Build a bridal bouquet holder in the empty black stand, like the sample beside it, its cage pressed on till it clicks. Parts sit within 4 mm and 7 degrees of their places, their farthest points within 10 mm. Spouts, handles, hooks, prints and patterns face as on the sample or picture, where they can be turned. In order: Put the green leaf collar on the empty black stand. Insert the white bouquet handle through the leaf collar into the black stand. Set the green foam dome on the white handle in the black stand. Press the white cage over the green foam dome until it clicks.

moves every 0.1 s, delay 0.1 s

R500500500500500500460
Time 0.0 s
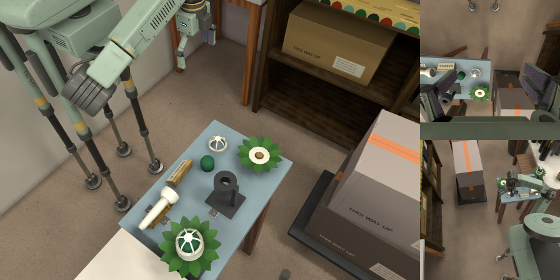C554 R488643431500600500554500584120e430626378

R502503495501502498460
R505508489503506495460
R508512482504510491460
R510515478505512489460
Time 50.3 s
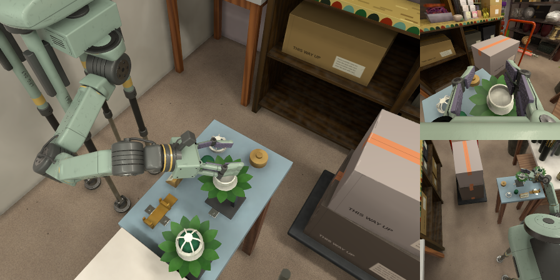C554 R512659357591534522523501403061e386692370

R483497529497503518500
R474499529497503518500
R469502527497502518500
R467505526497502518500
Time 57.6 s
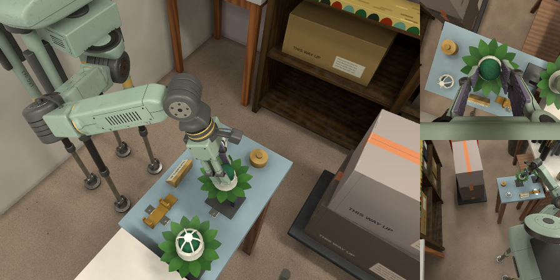C554 R507665349533594491474500403047e404641369

hold
hold
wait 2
R500486503500501501500
R500473509501501501519
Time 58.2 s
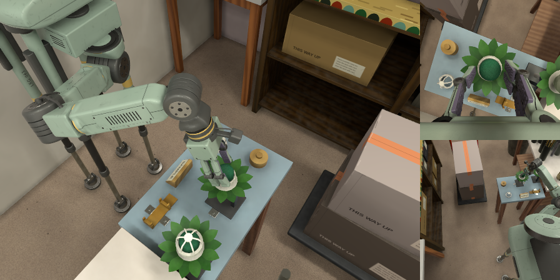C554 R507665349533594491474500403058e404641369

R499472525502503503500
R499482540502506506500
R499495548503508508500
R498506550504509508500
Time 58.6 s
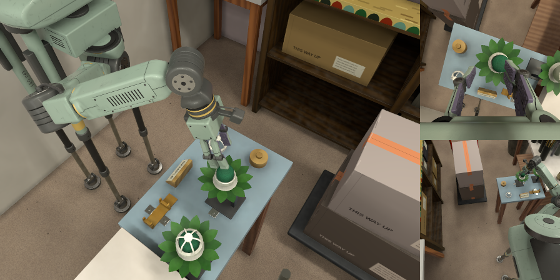C554 R507655358528596491469500405058e407633372

R498520544504509508500e509502498
R498532540504508508500e513514492
R499539534505508507500e512515492
R499542530505508507500
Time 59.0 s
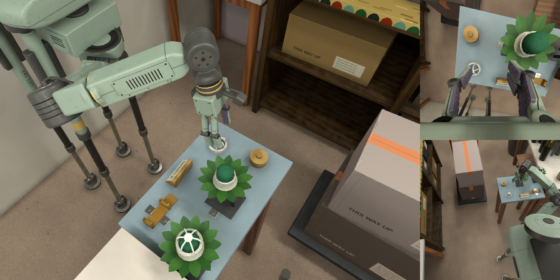C554 R506663378516599493457500410075e411632372

R499542528504508507500
R499543528504507507500
R499540525503506506500
R499536520503505505500
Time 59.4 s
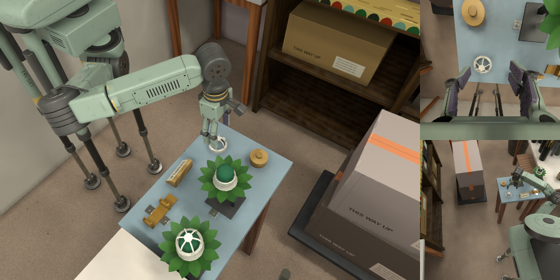C554 R505681390505600497447500415077e416636371

R499522511502503503500
R500509504
R500502500
hold
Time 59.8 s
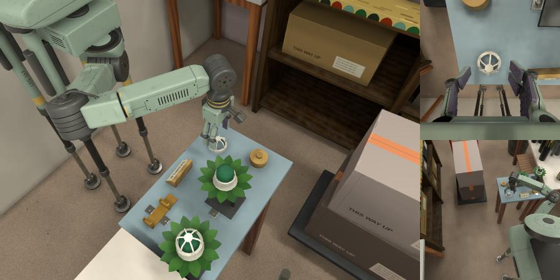C554 R505691396500600500443500418077e419638370

hold
hold
R500510501
R500521501
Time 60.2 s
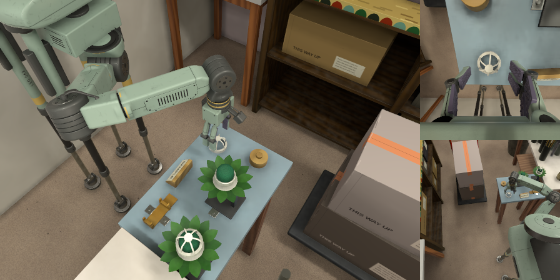C554 R505691396500600500443500418077e419639370

R500524500
R500520500
R500515500
R500510500
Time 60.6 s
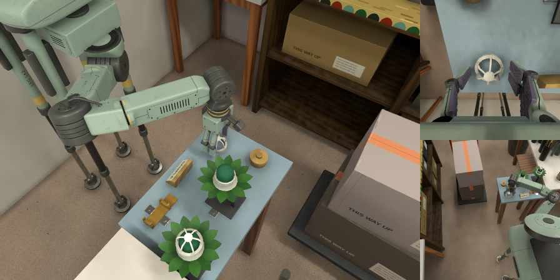C554 R504701396500600500443500418077e419642368

R500505500
hold
hold
R500499500500500500478
hold
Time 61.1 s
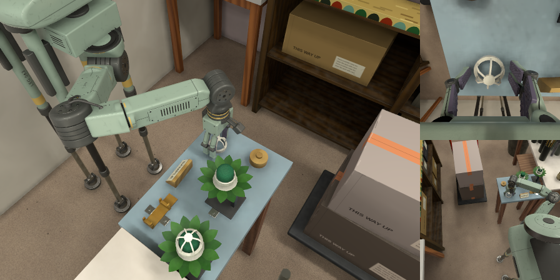C554 R505703396500600500443500418077e419644368

hold
hold
hold
hold
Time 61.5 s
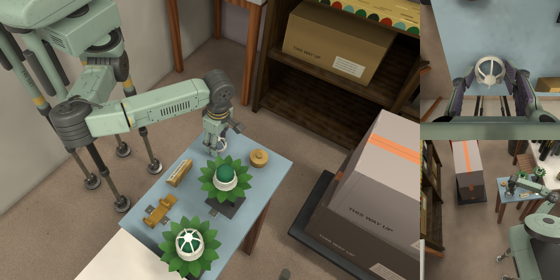C554 R505703396500600500443500418058e419643368

hold
hold
R500485499500501500500
R500469498
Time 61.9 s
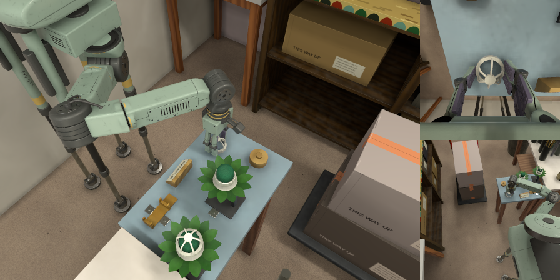C554 R505703396500600500443500418055e419643368

R500457494500503500500
R501453490500505500500
R501450487500506500500
R501451487500506500500
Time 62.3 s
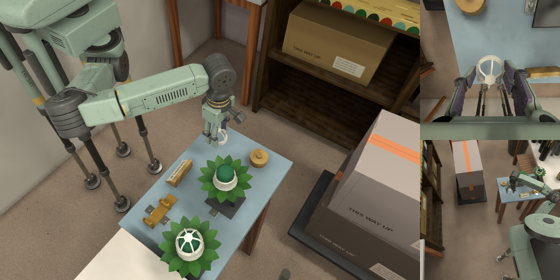C554 R505686393500600500439500421055e418636371

R501450485500507500500
R501452482500508500500
R502455475500508500500
R502463469500508501500
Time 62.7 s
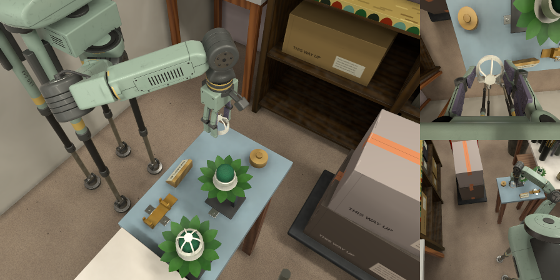C554 R505665387500600500431500427055e419627375

R503474460500508501500
R503488453499508500500
R504499448499508500500
R504506450499507500500
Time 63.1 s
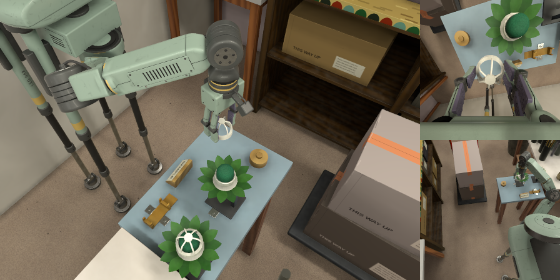C554 R506653370500600500423500436055e422624377

R503512453499506500500
R502514460499505500500
R502511475499504500500
R502506489
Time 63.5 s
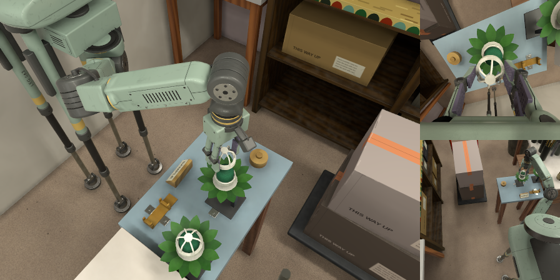C554 R508656351500600501418500443055e428627376

hold
hold
hold
hold
hold
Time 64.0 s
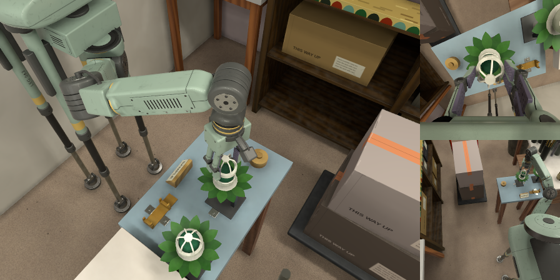C554 R508658348500600500417500445055e429628376

R500505500
R501509500
R501514500
R500516500
R499516499
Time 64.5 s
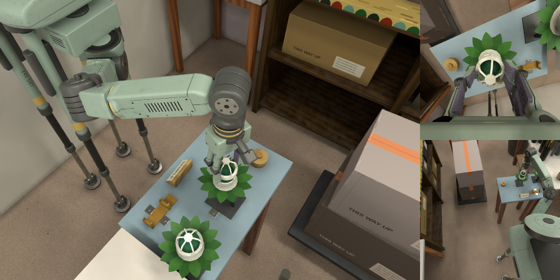C554 R509661349500600500417500445056e428629375

R500514500
R500510500500500500497
R500508500
R500506500500500500505
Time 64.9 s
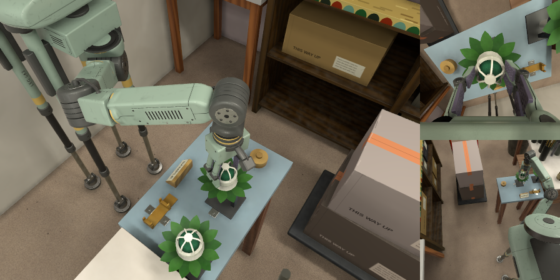C554 R509667349500600500417499445058e426632373

R500504500
hold
hold
R500500499
R500497500
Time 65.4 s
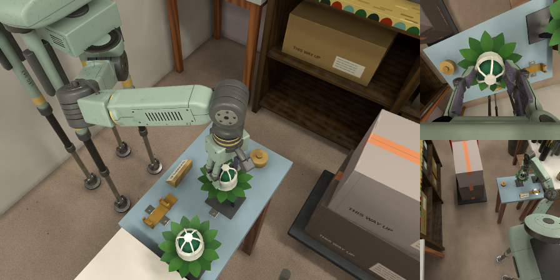C554 R509668349500600499417499445058e426632373

R500496500
R500496500
hold
hold
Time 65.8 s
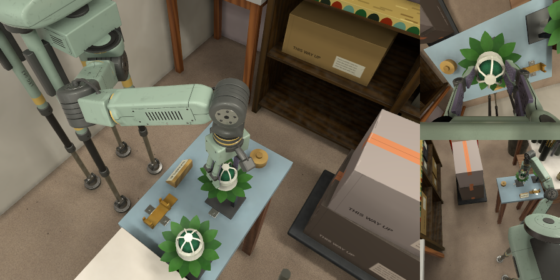C554 R509667349500600500417500445058e426632373

hold
R500501500
R500503500500500500517
hold
R499501500
